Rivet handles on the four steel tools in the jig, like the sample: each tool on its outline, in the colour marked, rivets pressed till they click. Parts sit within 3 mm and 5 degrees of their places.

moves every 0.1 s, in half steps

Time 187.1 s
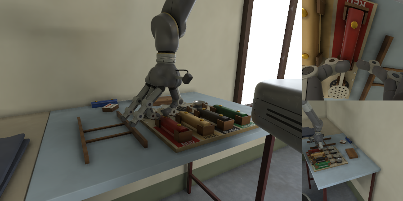C515 R506550377492600495419491442012t500483651i530625657m500518660r470623659e558403344

R494478493t500493511e515490489
R497480497t500494509e512490492
R501490498t500498502
Rt500502498
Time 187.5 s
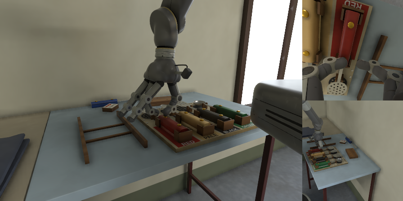C515 R505547376492599494420490441019t500476662i530625657m500518660r470623659e560402342

Rt500503496
R500498500t500499497m500504500
R500490500t500490498m500512500
R496478499t500483503m500520507
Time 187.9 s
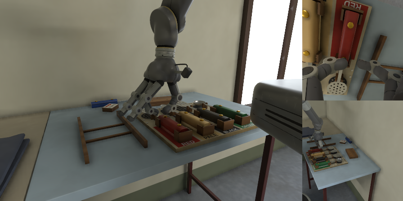C515 R505546376492599494420490441023t500475658i530625657m500522660r470623659e561401342

R491468496t500483508m500518509
R486460492
R480454490
R477450489
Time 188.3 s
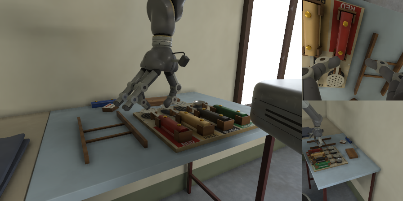C515 R502537375491599494420490441057t500459665i530625657m500540669r470623659e563399337

R475450488
R475452488
R477460489
R480468490t500499500
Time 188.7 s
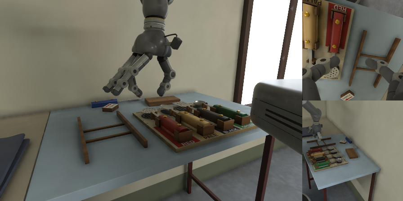C515 R496527372492599494420490441058t500458667i530625657m500540669r470623659e565396332

R484482491
R487494495
hold
R498500499
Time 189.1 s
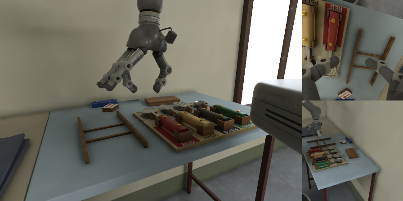C515 R494524371492599494420490441059t500457667i530625657m500540669r470623659e565396331

hold
hold
hold
hold
